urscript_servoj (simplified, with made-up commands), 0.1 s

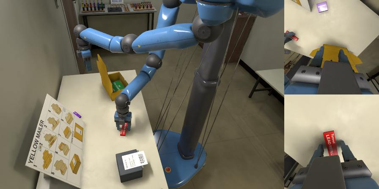R joints -44 19 60 0 -80 -30, 411 104 19, 0 0 -100, 96 -27 0, 58. L joints -39 60 36 0 -96 56, 590 -192 292, 0 0 -100, 29 -96 0, 50. Torso joints 803. Base. Camera 449 859 929, -15 -75 -65, -98 18 2
right: servoj([-0.7684, 0.3359, 1.0522, -0.0004, -1.3881, -0.5252])
right: rq_move(98)
left: servoj([-0.6740, 1.0497, 0.6283, 0.0013, -1.6771, 0.9709])
left: rq_move(120)
set_torso([0.803])
set_base([0.000, 0.000, 0.0000])

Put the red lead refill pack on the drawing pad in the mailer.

right: servoj([-0.7688, 0.3399, 1.0355, -0.0004, -1.3734, -0.5247])
left: servoj([-0.6739, 1.0490, 0.6296, 0.0016, -1.6777, 0.9708])
set_base([0.000, 0.000, -0.0003])
